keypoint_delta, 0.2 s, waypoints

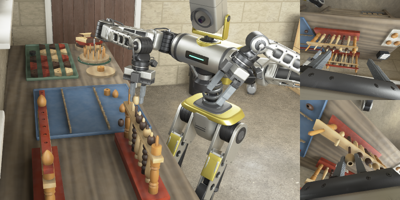R -12 647 1368, -6 99 -12, 92 0 -40, 27. L 247 523 1182, -53 85 -6, 11 0 -99, 110. Base. Camera 918, 3 43 90, 100 -6 0

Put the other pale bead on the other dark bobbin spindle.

R501508502523499487474499509 B500500500
